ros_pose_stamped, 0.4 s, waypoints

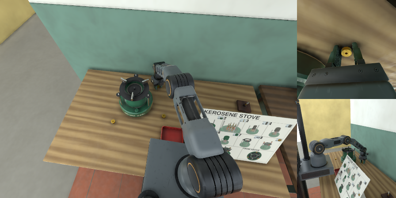R 622 206 12, -1 -1 -100, 59 -81 0, 33. Base. Head 9 58. Camera 8 178 820, 52 8 -85, 16 -99 0
pose: {position: {x: 0.6219, y: 0.2057, z: 0.0122}, orientation: {x: 0.951, y: 0.311, z: -0.004, w: 0.001}}
gripper: {position: 0.0330}
base: {forward: 0.0000, left: 0.0000, turn_left: 0.000}
head: {pan: 0.160, tilt: 1.019}

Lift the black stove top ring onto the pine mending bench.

pose: {position: {x: 0.6218, y: 0.2059, z: 0.0202}, orientation: {x: 0.950, y: 0.312, z: -0.004, w: 0.002}}
gripper: {position: 0.0400}
base: {forward: 0.0001, left: 0.0000, turn_left: 0.000}
